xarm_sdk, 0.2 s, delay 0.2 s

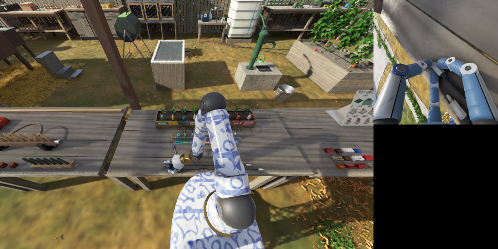R 317 276 14, 0 71 -71, 1 -71 -71, 15, tips 0 -17 147, 14 4 145, -14 4 145. Base. Head 0 51. Camera 15 150 826, 63 0 -78, 0 -100 0
arm.set_servo_cartesian([317.1, 275.5, 14.3, -135.0, -0.5, 0.5])
arm.set_gripper_position(87)
arm.move_thumb(0.0, -16.8, 146.9)
arm.move_index(14.0, 4.3, 145.0)
arm.move_middle(-14.0, 3.7, 145.2)
base.move(0.0, 0.0, 0.0)
head.move(-0.3, 51.1)

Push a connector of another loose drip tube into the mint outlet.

arm.set_servo_cartesian([317.1, 276.9, 11.3, -135.1, -0.4, 0.6])
arm.set_gripper_position(150)
arm.move_thumb(0.0, -46.1, 147.9)
arm.move_index(-9.3, -5.0, 129.5)
arm.move_middle(9.1, -5.4, 129.4)
base.move(0.1, 0.2, 0.0)
head.move(-0.2, 51.1)
